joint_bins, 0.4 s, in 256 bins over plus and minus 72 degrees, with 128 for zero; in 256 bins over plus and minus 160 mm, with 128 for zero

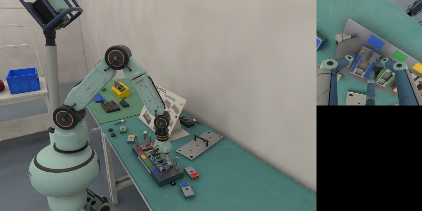R joints 33 32 116 5 26 -126, 347 -251 53, -2 -3 -100, 1 100 -3, 39, tips 0 -41 147, 16 14 144, -15 14 143. Torso joints 280. Base. Camera -96 -1035 765, 44 81 -39, 88 -48 -2

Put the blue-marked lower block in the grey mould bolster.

128 128 128 128 128 128 137 128 117 128 147 136 130 108 137 130 128 128 128 128
